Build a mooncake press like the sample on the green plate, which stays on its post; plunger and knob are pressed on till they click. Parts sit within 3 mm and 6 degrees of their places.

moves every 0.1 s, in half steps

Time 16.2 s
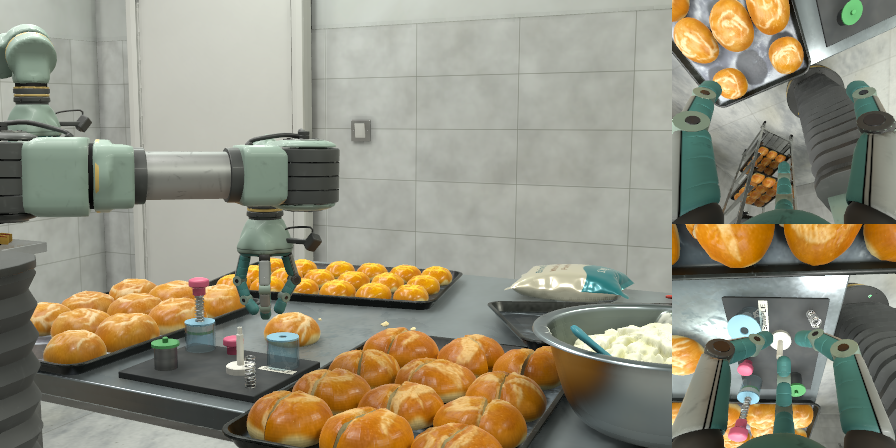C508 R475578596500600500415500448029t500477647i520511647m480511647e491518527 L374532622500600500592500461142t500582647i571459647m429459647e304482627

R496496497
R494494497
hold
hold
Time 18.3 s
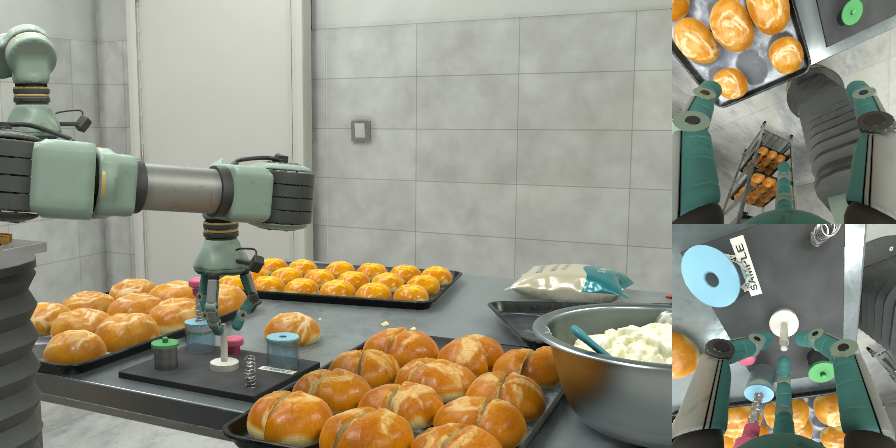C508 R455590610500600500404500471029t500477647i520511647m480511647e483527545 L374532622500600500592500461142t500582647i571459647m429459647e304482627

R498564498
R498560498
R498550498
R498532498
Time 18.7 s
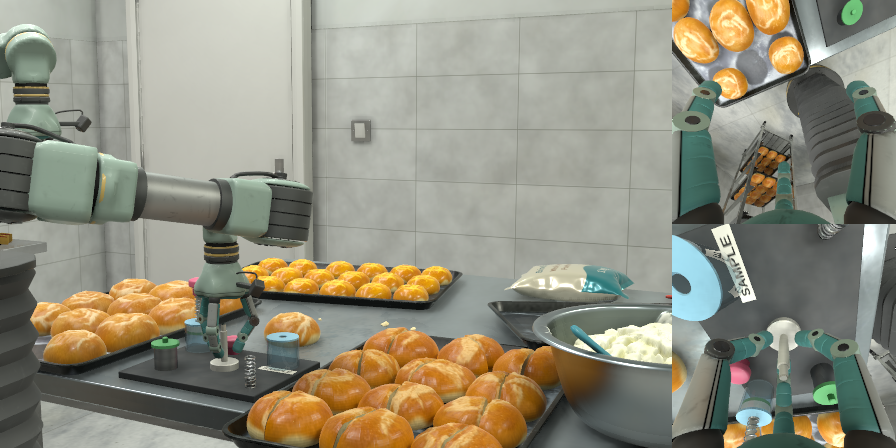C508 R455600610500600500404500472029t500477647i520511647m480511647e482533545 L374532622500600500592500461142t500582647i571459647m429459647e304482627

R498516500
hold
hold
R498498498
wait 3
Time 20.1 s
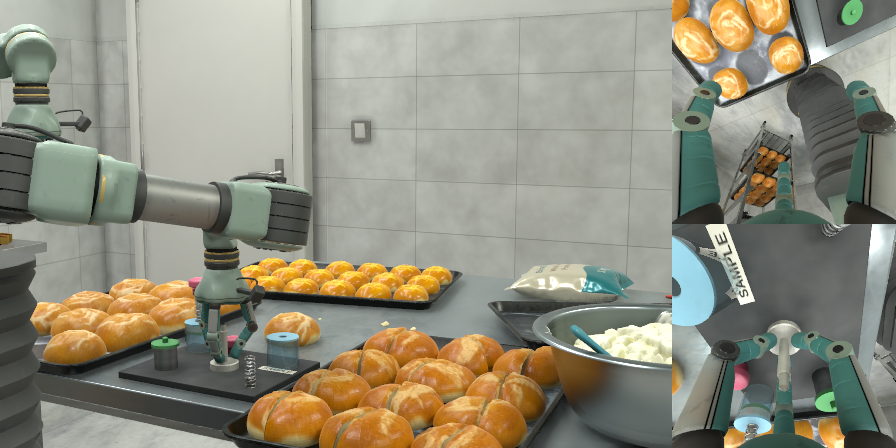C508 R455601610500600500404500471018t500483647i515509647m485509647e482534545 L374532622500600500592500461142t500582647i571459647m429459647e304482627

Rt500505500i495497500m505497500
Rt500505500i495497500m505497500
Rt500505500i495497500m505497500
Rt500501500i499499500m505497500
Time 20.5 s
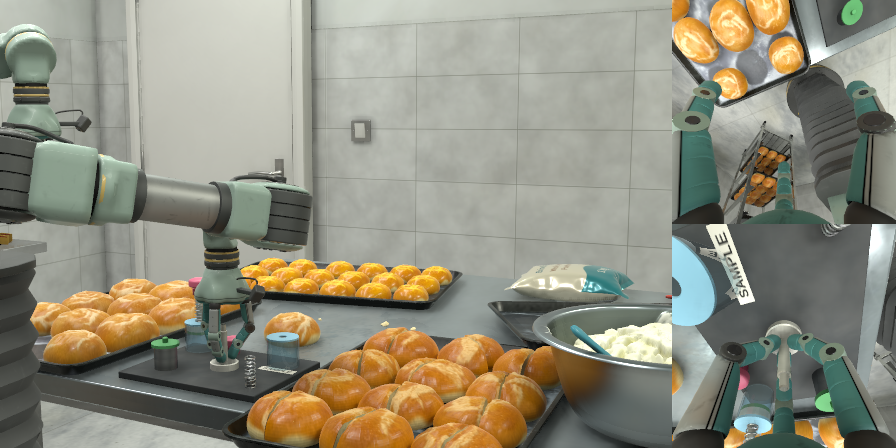C508 R455601610500600500404500471009t500487647i511507648m490506648e482534545 L374532622500600500592500461142t500582647i571459647m429459647e304482627

Rt500502499i496498498m503498498
R498498498t500506497i492495495m507496495
Rt500507496i490495494m508496494
Ri491495495
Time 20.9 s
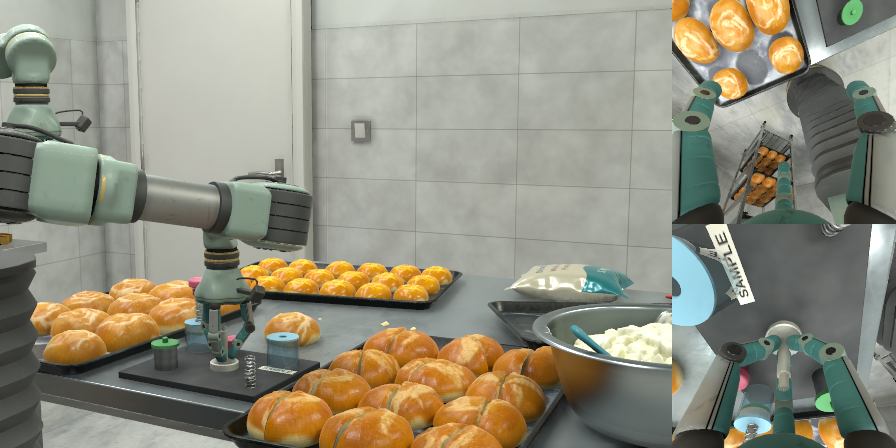C508 R455601610500600500404500471007t500488646i510506647m490506646e482534545 L374532622500600500592500461142t500582647i571459647m429459647e304482627

R498488498
R498472498m508496496
R490448499500502500500
R474422498500504500500
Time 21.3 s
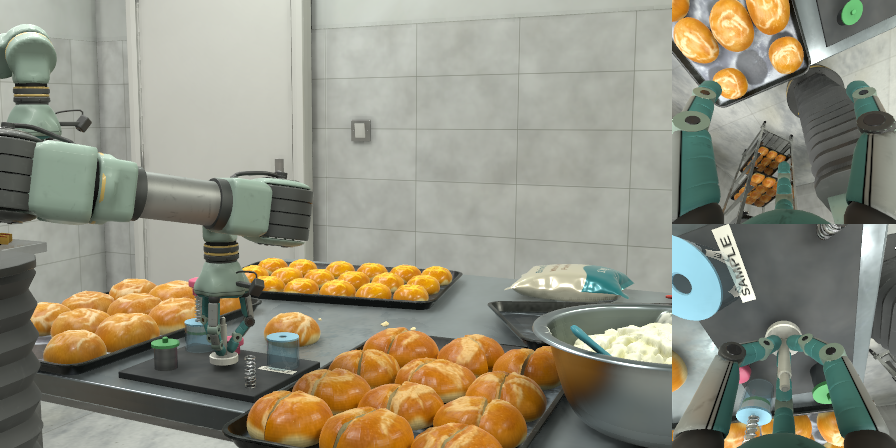C508 R454597610500600500404500472007t500488646i510506647m490506646e482532545 L374532622500600500592500461142t500582647i571459647m429459647e304482627

R447408500500508500500
R417408502500510500500
R394426502498512500500
R382454503498510500500
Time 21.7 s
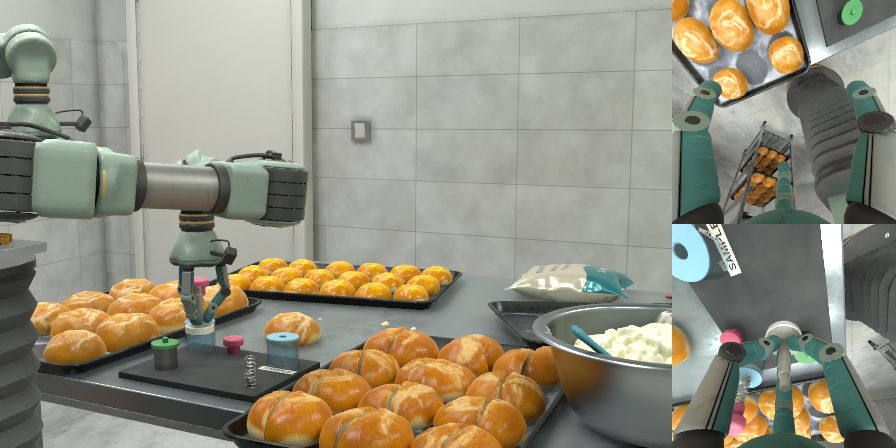C508 R442584610500600500403500477007t500488646i510506647m490506646e480526549 L374532622500600500592500461142t500582647i571459647m429459647e304482627

R397484501498508500500
R423508501
R454518499
hold
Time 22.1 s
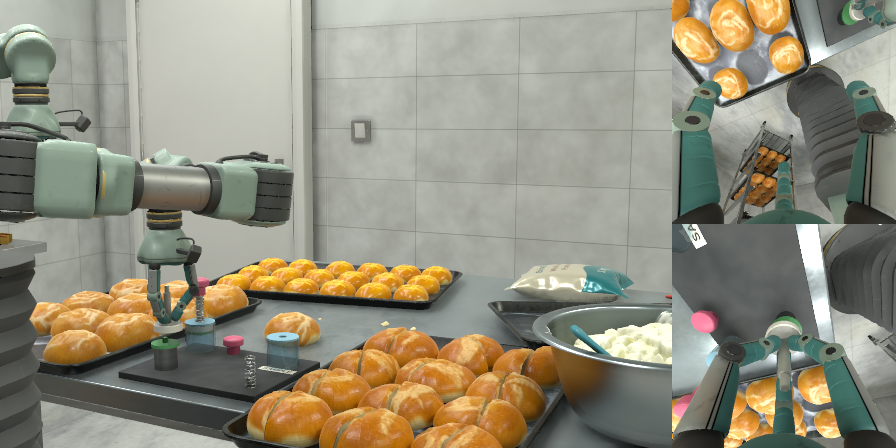C508 R430585611500600499402500480007t500488646i510506647m490506646e475527556 L373532622500600500592500461142t500582647i571459647m429459647e304482627

R490506499
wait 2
R498498498
hold
R498500498
R498506498
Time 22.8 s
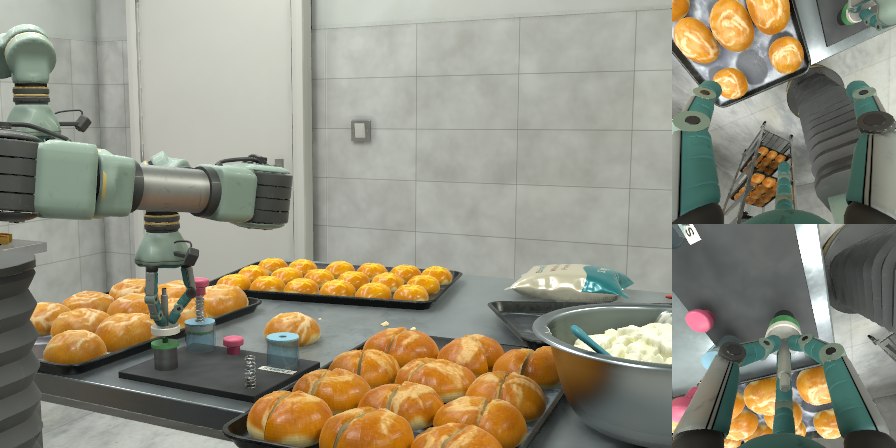C508 R430585611500600500402500480007t500488646i510506647m490506646e474528557 L373532622500600500592500461142t500582647i571459647m429459647e304482627

R496512497
R496516497
R498516498i492494495
R498516498
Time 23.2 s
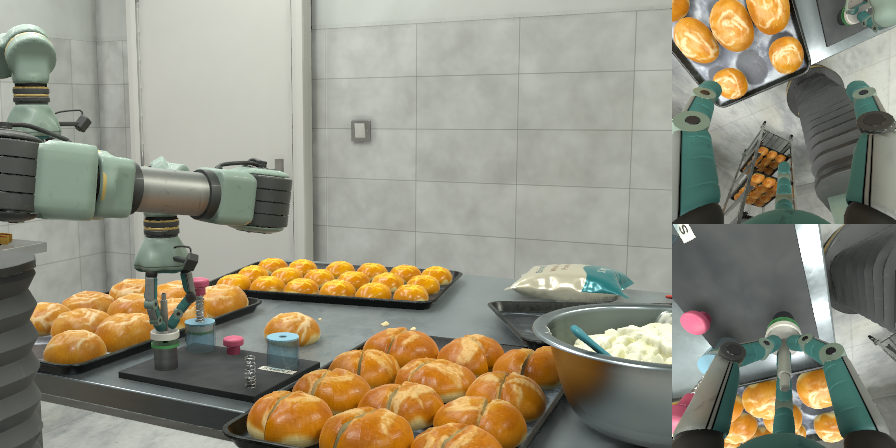C508 R430588611500600499402500480007t500488646i510506647m490506646e474529557 L373532622500600500592500461142t500582647i571459647m429459647e304482627

R498514498
hold
hold
hold
R498508498t500507497i491494495m509495496
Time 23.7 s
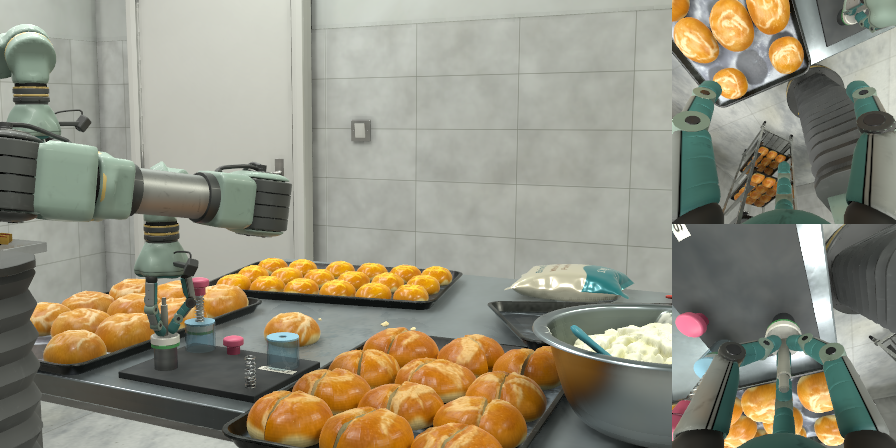C508 R429590611500600500402500480007t500488646i510506647m490505646e474531556 L373532622500600500592500461142t500582647i571459647m429459647e304482627

R500516498i490493494m509495495
R500522498t500508496m510495494
R500528498i489493493
R500528498500500500500i489493494m510495495
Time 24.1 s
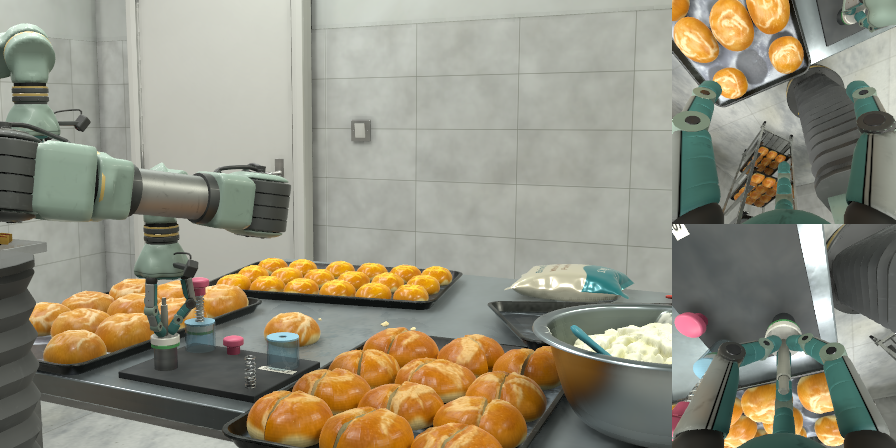C508 R429590611500600500402500480006t500488646i510505646m491505646e474531556 L373532622500600500592500461142t500582647i571459647m429459647e304482627

Ri488494494m511494494
R500520498
R500512498
R500506498
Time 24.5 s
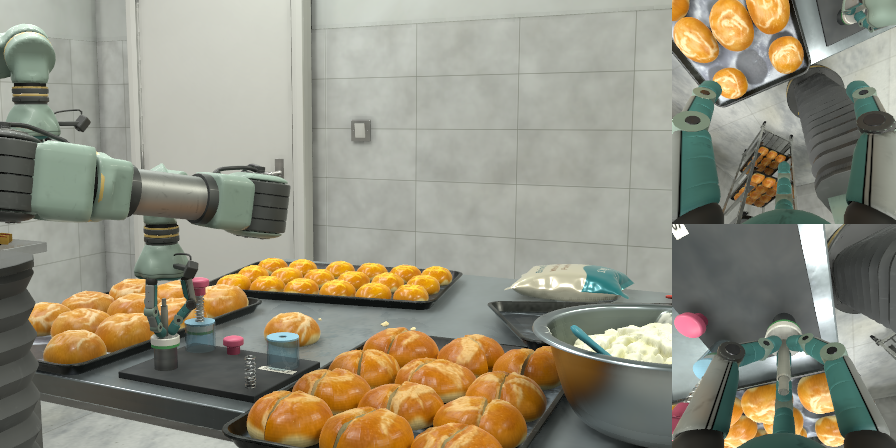C508 R429591611500600500402500480006t500488645i510506646m491505646e474531556 L373532622500600500592500461142t500582647i571459647m429459647e304483627

R499500496
hold
R499500496
hold
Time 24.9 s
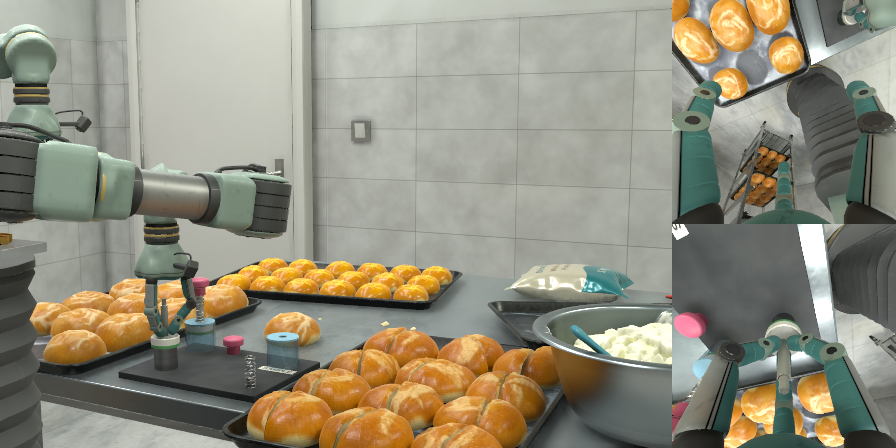C508 R429590611500600500402500480006t500488646i510506646m491505646e474531556 L374532622500600500592500461142t500582647i571459647m429459647e304482627

hold
Rt500504498i494497497m506497497
Rt500501500i500500501m501500500
Rt500499500i501501500m499501500
Rt500497500i502501500m498501500
Rt500496500i503502500m497502500
Rt500491500i508505500m492505500
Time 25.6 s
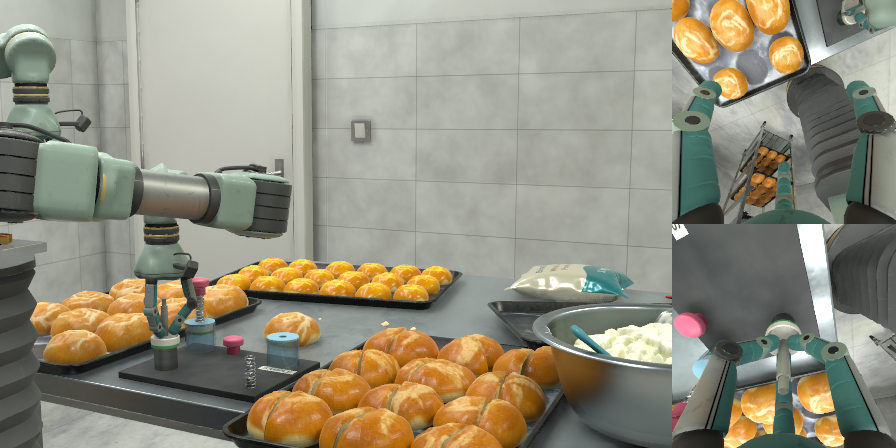C508 R429590611500600500402500480011t500485646i511506646m489506646e474531556 L373532622500600500592500461142t500582647i571459647m429459647e304482627

R500500498t500486500i513508500m487508500
Rt500486501i514508501m486508501
Rt500489501i512507501m488507501
Rt500499501
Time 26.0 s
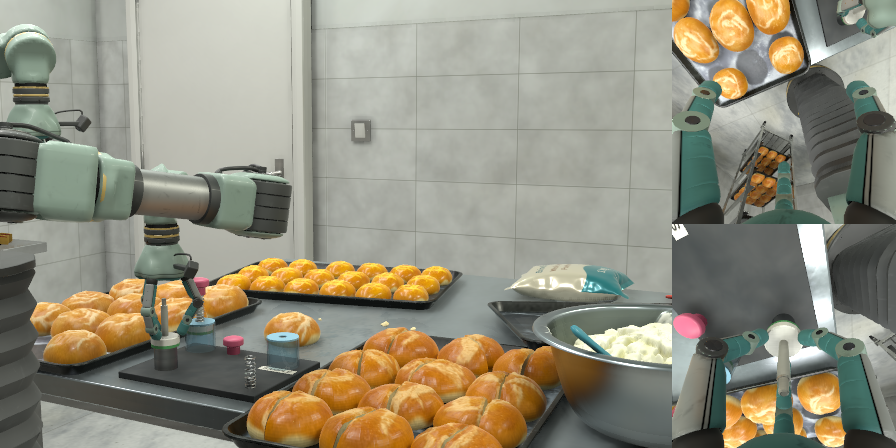C508 R430591611500600500402500480042t500470646i525514646m475514646e474531556 L373532622500600500592500461142t500582647i571459647m429459647e304482627

Rt500503500i499500500m501500500
Rt500504500i496497500m504498500
Ri495497500m505497500
hold
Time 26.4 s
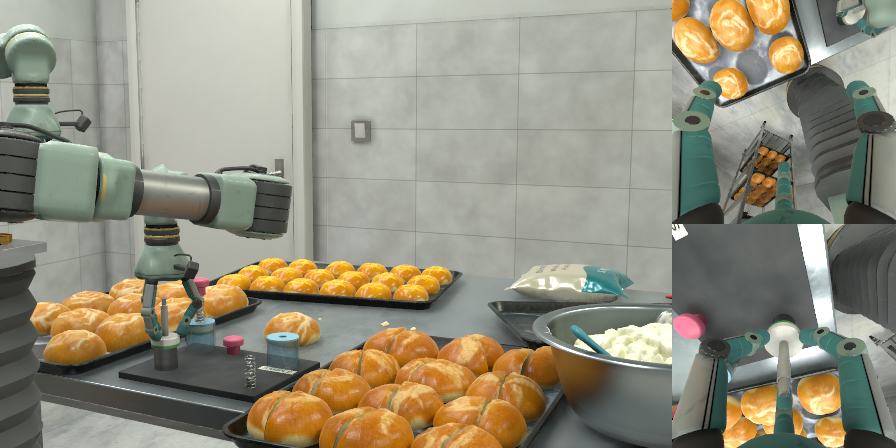C508 R430591611500600500402500480038t500473646i524514646m476514646e474531556 L373532622500600500592500461142t500582647i571459647m429459647e304482627

Rt500501500
hold
Rt500502499i497498499m503498499
R498488498t500500499i499499499m501499499
R498470498t500492500i506504500m494503500
R498442498t500484501i514508501m486508501
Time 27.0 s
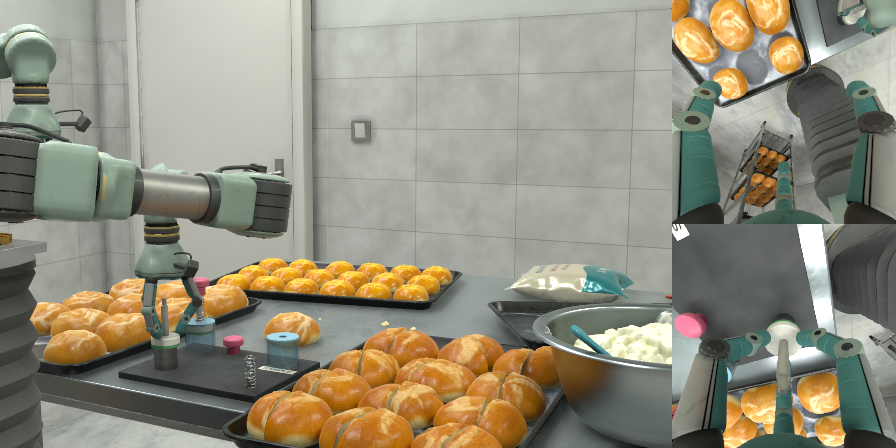C508 R430590611500600500402500480037t500472646i523513646m477513646e474530556 L373532622500600500592500461142t500582647i571459647m429459647e304482627

R498410498t500483501i516509501m484509501
R500386498
R502376498
R517386496500504500500
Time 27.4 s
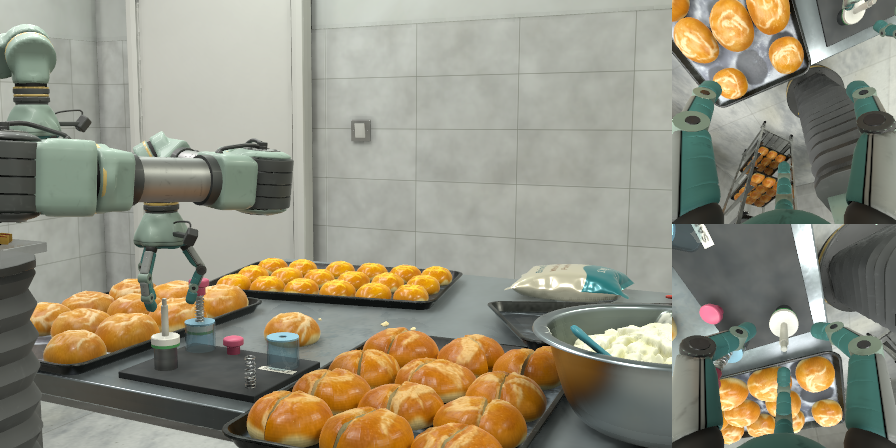C508 R430575611500600500402500480071t500456647i538521647m462521647e475521557 L373532622500600500592500461142t500582647i571459647m429459647e304482627

R543412498500506500500
R577448497500512500500
R609484498500516500500
R632516499500520500500
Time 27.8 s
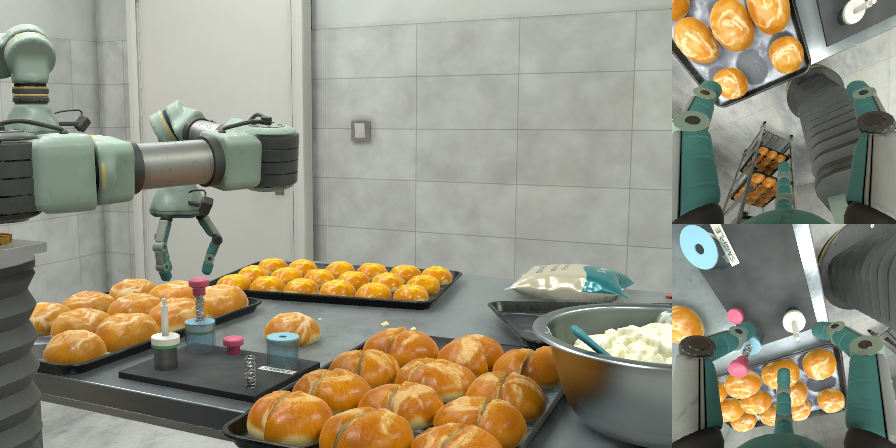C508 R439564611500600500401500485072t500456647i538522647m462522647e478513553 L373532622500600500592500461142t500582647i571459647m429459647e304482627

R642538499500522500500
R642556499500522500500
R638566498500522498500
R630574499500522498500
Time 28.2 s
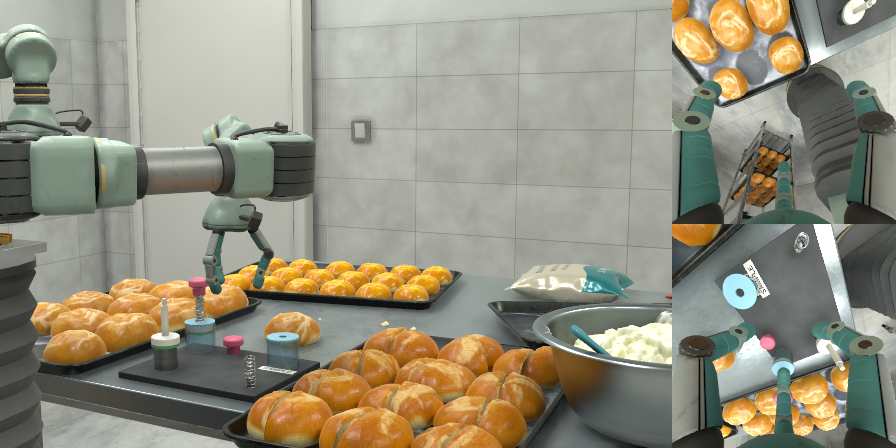C508 R461572611499600500400499496072t500456647i538522647m462522647e484517544 L374532622500600500592500461142t500582647i571459647m429459647e304482627

R619576500500520498500
R597572498500514498500
R567562498
R539546498502504498500
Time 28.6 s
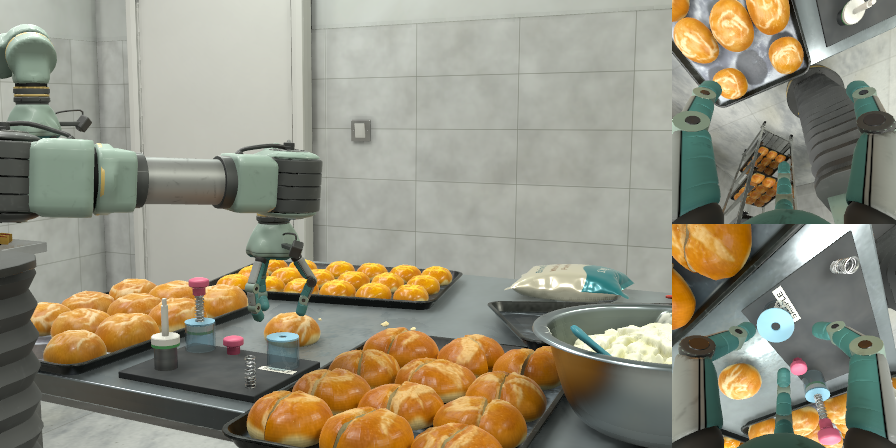C508 R478583611499600500400499505072t500456647i538522647m462522647e485523541 L374532622500600500592500461142t500582647i571459647m429459647e304482627

R516526498
hold
hold
hold
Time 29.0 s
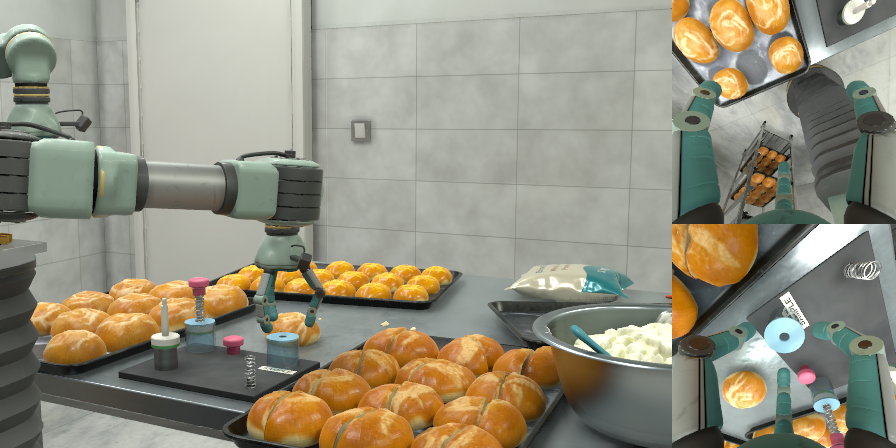C508 R481587611500600501400500506072t500456647i538522647m462522647e486525540 L374532622500600500592500461142t500582647i571459647m429459647e304482627

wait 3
R496496499
hold
hold
R496506499
R496518499
R496534499
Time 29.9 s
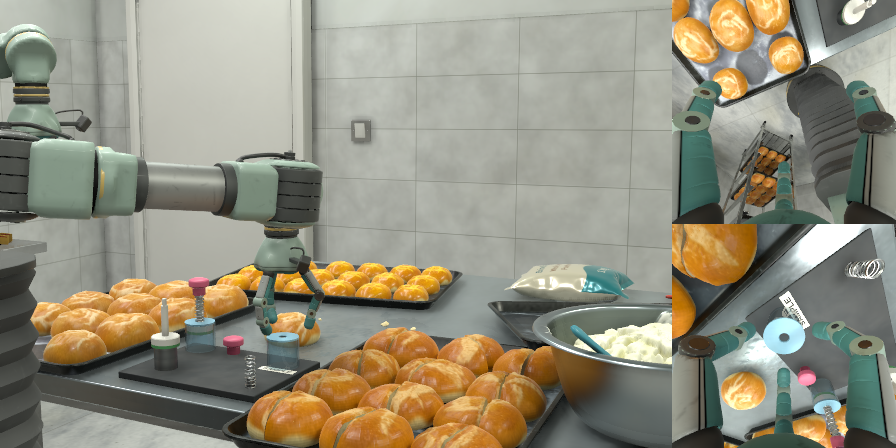C508 R480589612500600501400500506072t500456647i538522647m462522647e485525540 L374532622500600500592500461142t500582647i571459647m429459647e304482627

R496542499
R496544497
R496536497
R496524497
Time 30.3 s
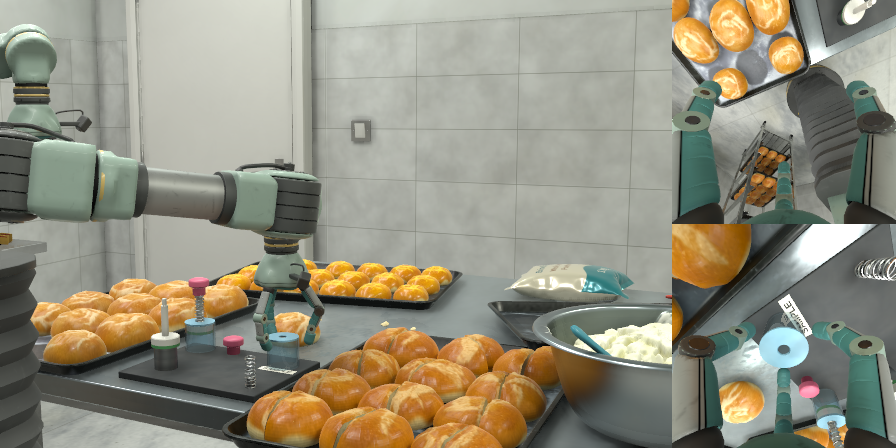C508 R480596612500600500400500506072t500456647i538522647m462522647e485529541 L374532622500600500592500461142t500582647i571459647m429459647e304482627

hold
hold
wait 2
Rt500505500i495498500m505498500
hold
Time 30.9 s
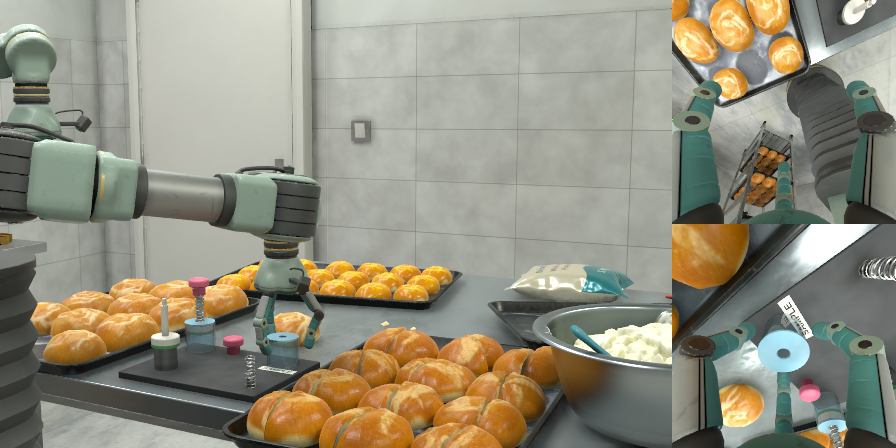C508 R480597612500600501400500506070t500457647i538522647m462521647e485530541 L374532622500600500592500461142t500582647i571459647m429459647e304482627

Rt500505500i495498500m505498500
Rt500505500i495497500m505497500
Rt500506500i495497500m505497500
Rt500506500i495497500m505497500
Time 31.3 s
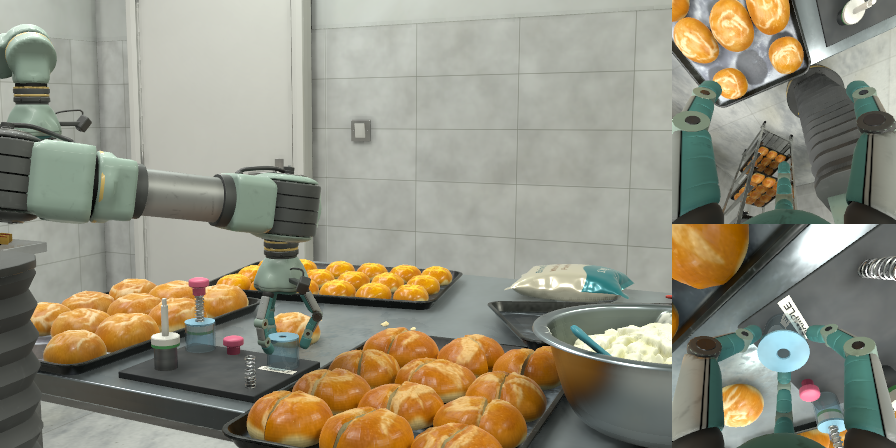C508 R480597612500600501400500506056t500464647i531518647m469518647e485530541 L374532622500600500592500461142t500582647i571459647m429459647e304482627

Rt500506500i495497500m505497500
Rt500502499i498499499m502499499
Rt500505498i493495497m507496497
Rt500510497i488492496m512492496
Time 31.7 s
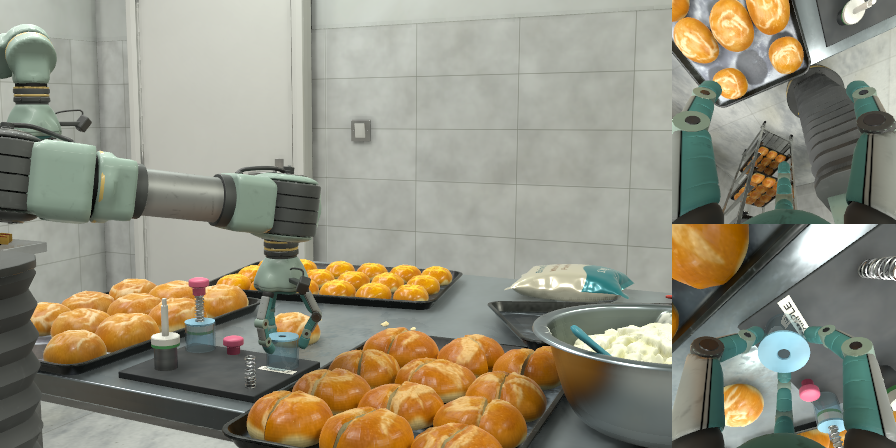C508 R480597612500600501400500506051t500466647i529517646m471517646e485530541 L374532622500600500592500461142t500582647i571459647m429459647e304482627

Rt500512496i485491495m514491495
hold
R496488497i486492495
R496472497
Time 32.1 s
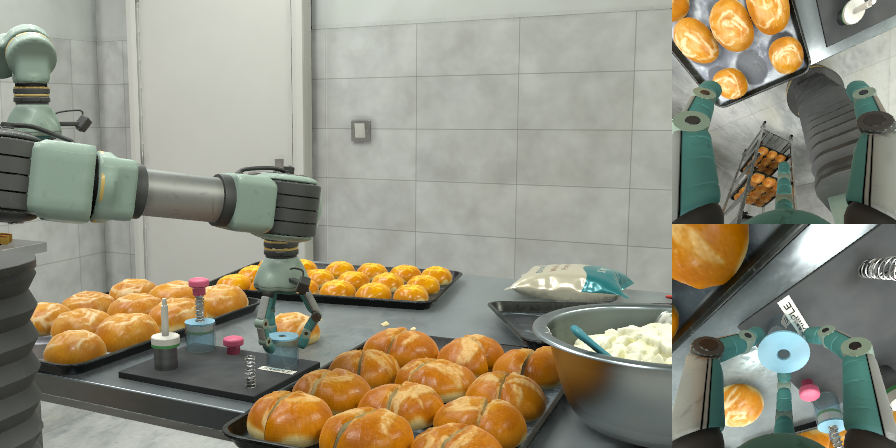C508 R480596612500600501400500506050t500467646i529517646m471517646e485530541 L374532622500600500592500461142t500582647i571459647m429459647e304482627

R488448498
R474424498500502500500
R454406499
R434394498498504500500
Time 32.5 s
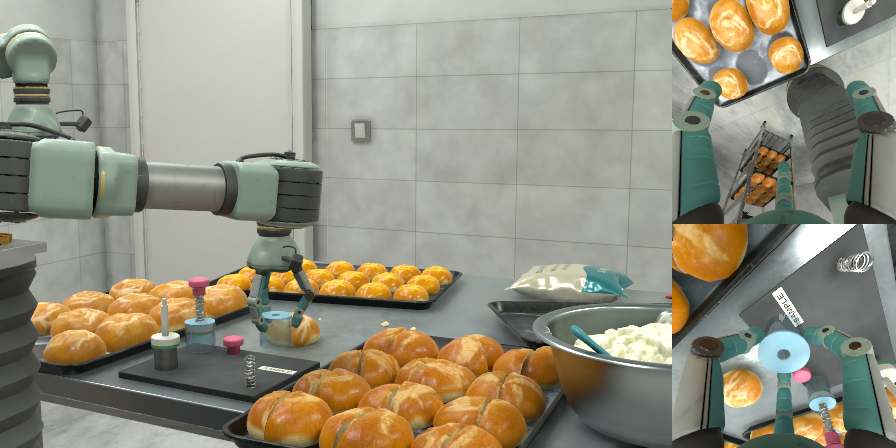C508 R476586612500600501400500507050t500467646i529517646m471517646e485525541 L374532622500600500592500461142t500582647i571459647m429459647e304482627

R415392497498506500500
R401394497498506500500
R391402496500506500500
R385408497500506500500
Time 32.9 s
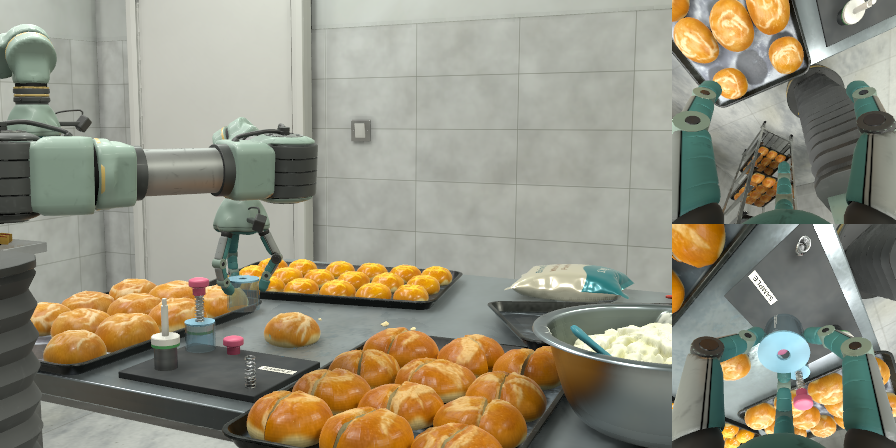C508 R461570612500600500401500510050t500467646i529517646m471517646e484517544 L374532622500600500592500461142t500582647i571459647m429459647e304482627

R379418496500506500500
R373426495500506502500
R373444495498506502500
R377466496
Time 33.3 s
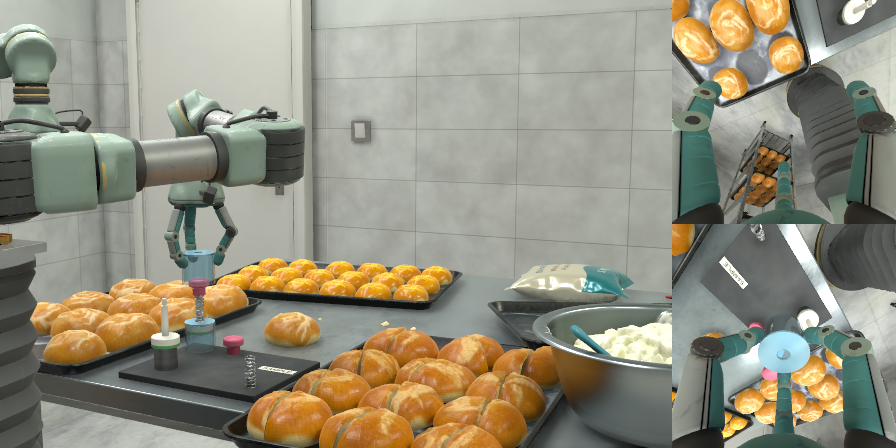C508 R442559611500600500401500513050t500467646i529517646m471517646e480511551 L374532622500600500592500461142t500582647i571459647m429459647e304482627

R397496497498504500500e459516555
R424528497500502500500
R452560497
R474582496
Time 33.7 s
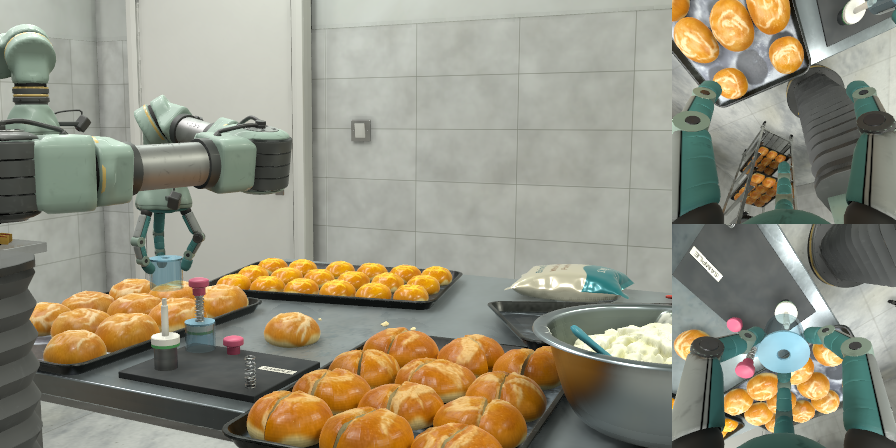C508 R430564611500600500401500515050t500467646i529517646m471517646e475515557 L373532622500600500592500461142t500582647i571459647m429459647e304482627

R488586496
R496576497
R498552498
R498528498
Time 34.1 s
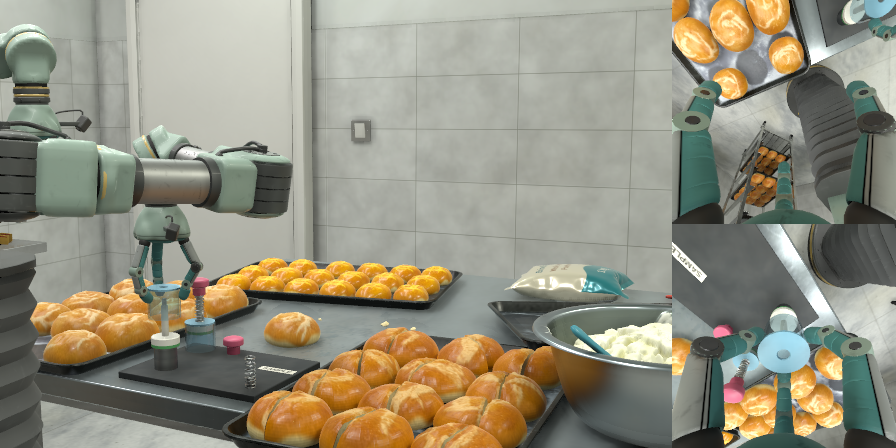C508 R430575611500600500401500514050t500467646i529517646m471517646e474523558 L374532622500600500592500461142t500582647i571459647m429459647e304482627

hold
R498502498i487491495
hold
hold
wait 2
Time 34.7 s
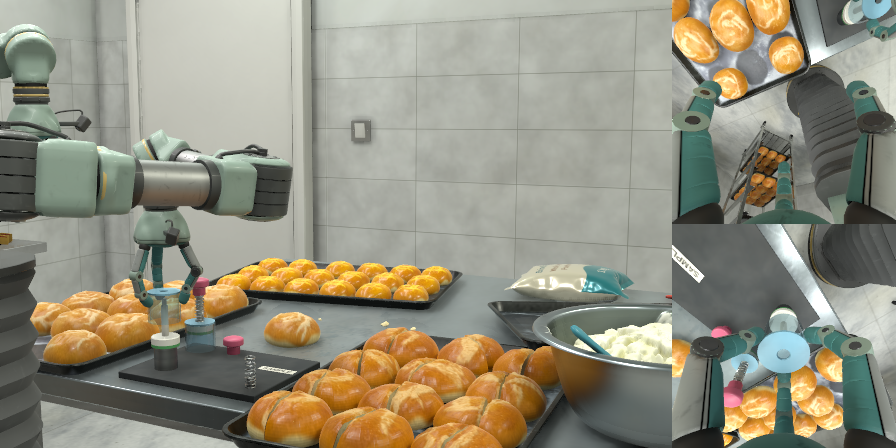C508 R430576611500600500401500514050t500466646i529517646m471517646e474525557 L373532622500600500592500461142t500582647i571459647m429459647e304482627

hold
R500498498
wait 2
R500502498
R500510498
R498518498
R498522498
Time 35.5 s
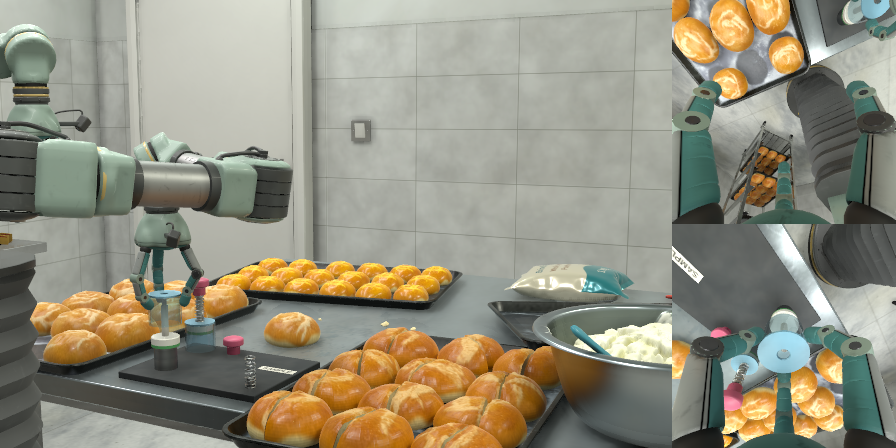C508 R430578611500600500401500514050t500466646i529517646m471517646e474526557 L373532622500600500592500461142t500582647i571459647m429459647e304482627

R498524498
R498526498
R498534498
R498542498
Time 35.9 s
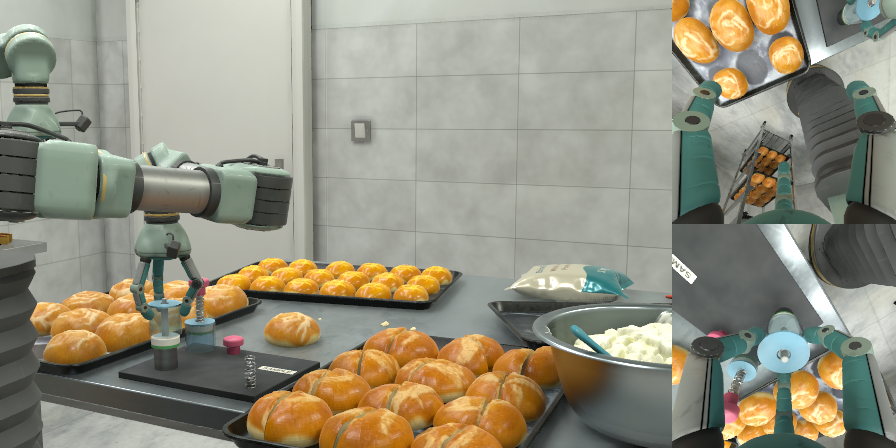C508 R430583611500600500401500515050t500466646i529517646m471517646e474529557 L373532622500600500592500461142t500582647i571459647m429459647e304482627

R498550498
R498554498
R500554498
R498548498
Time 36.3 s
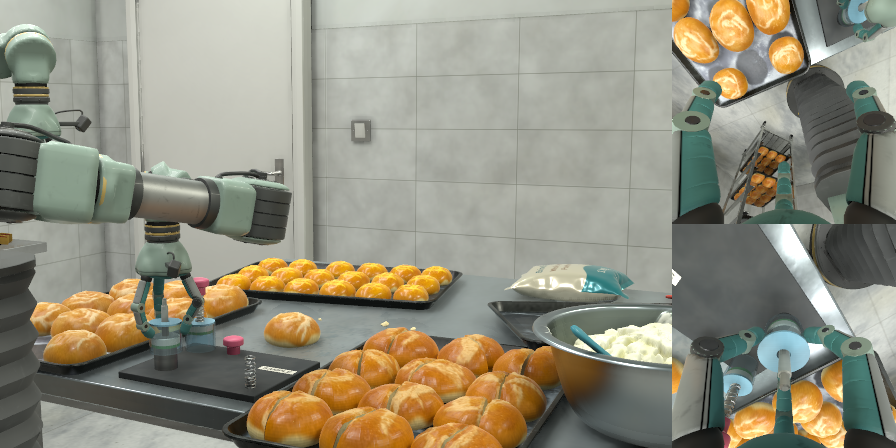C508 R430591611500600500401500514050t500466646i529517646m471517646e474534556 L373532622500600500592500461142t500582647i571459647m429459647e304482627

R498532498
R498516498
hold
hold
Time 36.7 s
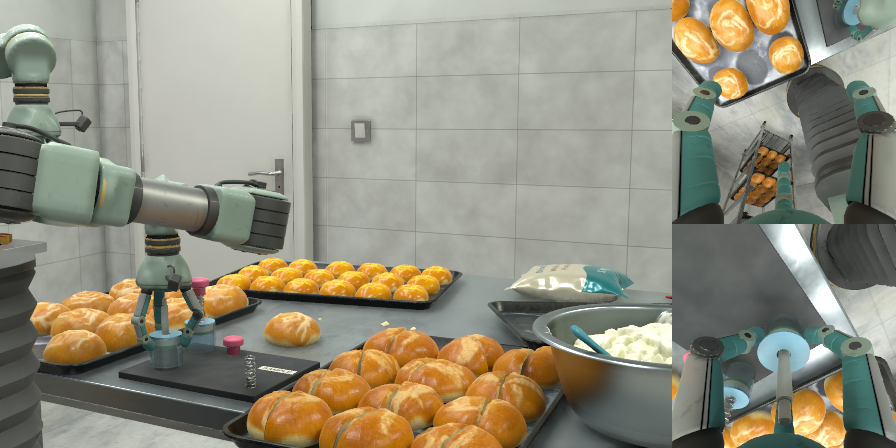C508 R430595611500600500401500514050t500466646i529517646m471517646e473537556 L373532622500600500592500461142t500582647i571459647m429459647e304482627

hold
Rt500506499i493495498m507496498
Rt500499500i499500500m501500500
Rt500499500i501501500m499501500
Rt500498500i502501500m498501500
Rt500497500i503502500m497502500
Rt500493500i506503500m494503500
hold
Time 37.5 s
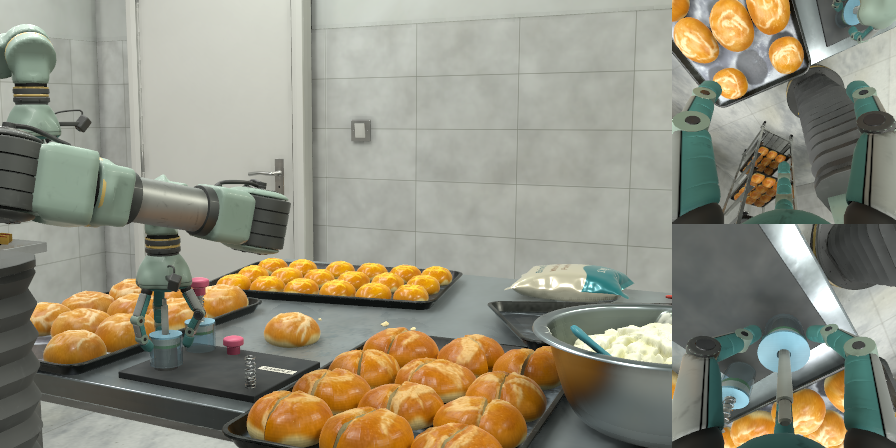C508 R430595611500600500401500514060t500461647i533519647m467519647e473537556 L373532622500600500592500461142t500582647i571459647m429459647e304482627

Rm496502500
hold
hold
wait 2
R498482498
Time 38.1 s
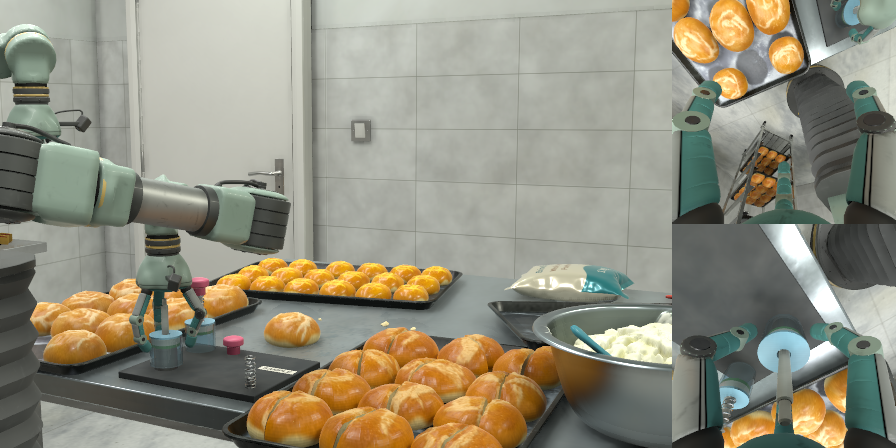C508 R430595611500600500401500514068t500458647i536521647m464521646e473537556 L373532622500600500592500461142t500582647i571459647m429459647e304482627

R498464498
R498436498
R501412496
R505392493
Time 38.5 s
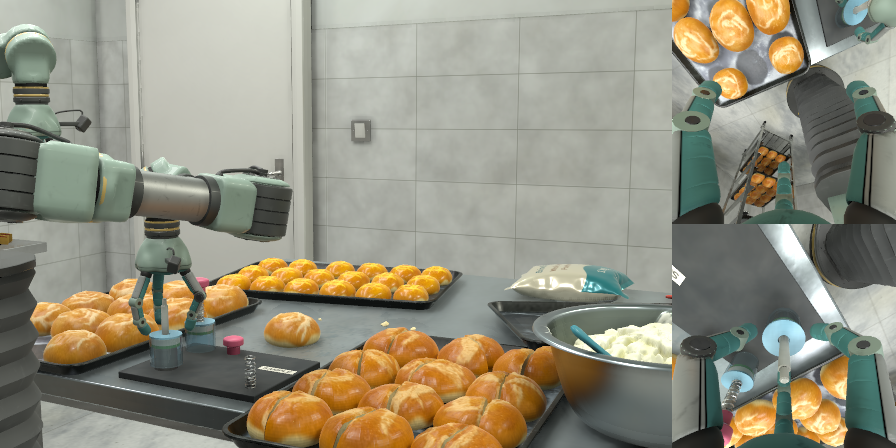C508 R430586611500600500401500514068t500458647i536521647m464521646e474532556 L373532622500600500592500461142t500582647i571459647m429459647e304482627

R514384488
R532396474
R553420459
R578454441
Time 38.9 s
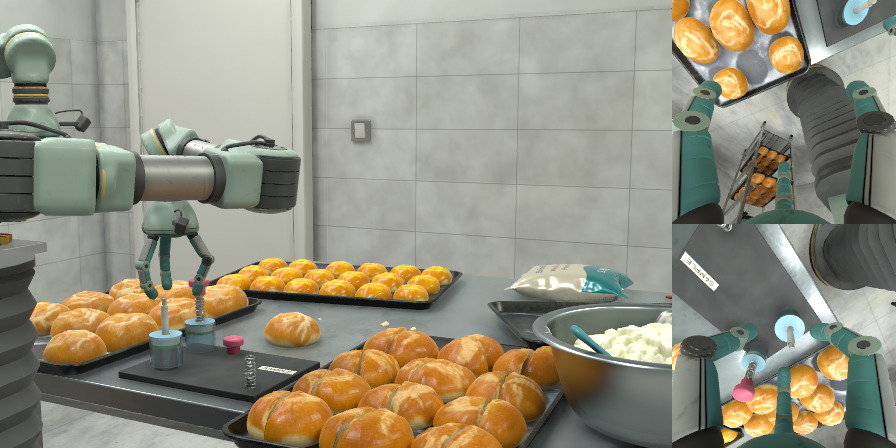C508 R435571607500600500401500515068t500458647i536521647m464521646e478521554 L373532622500600500592500461142t500582647i571459647m429459647e304482627

R595484429
R605510423
R607530421
R603548422
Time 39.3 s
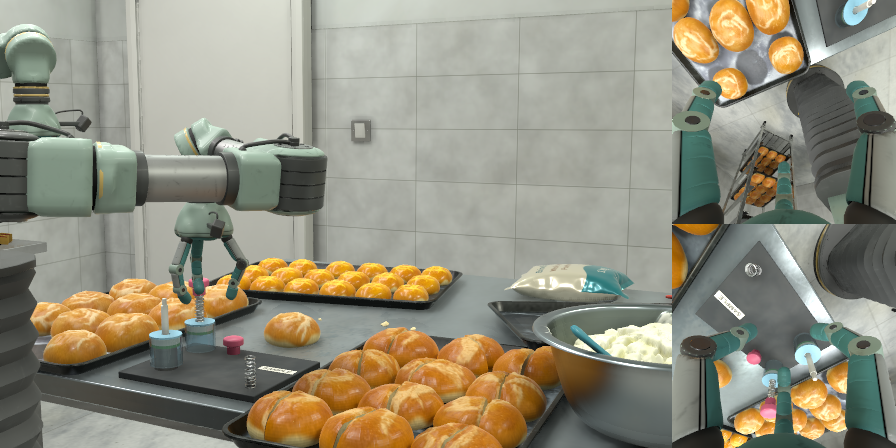C508 R452572596500600500401500514068t500458647i536521647m464521646e487520538 L374532622500600500592500461142t500582647i571459647m429459647e304482627

R598558426
R587564432
R575564442
R555556458
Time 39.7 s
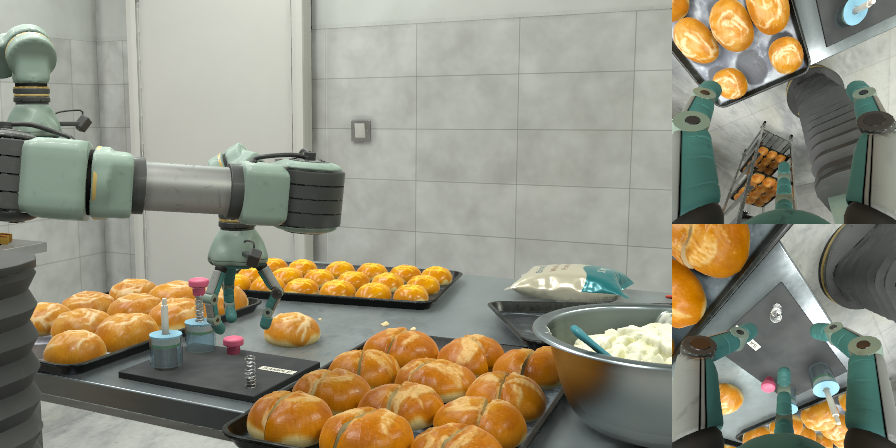C508 R465583586499600500401499514068t500458647i536521647m464521646e493524522 L374532622500600500592500461142t500582647i571459647m429459647e304482627

R534548473
R516530486
hold
hold
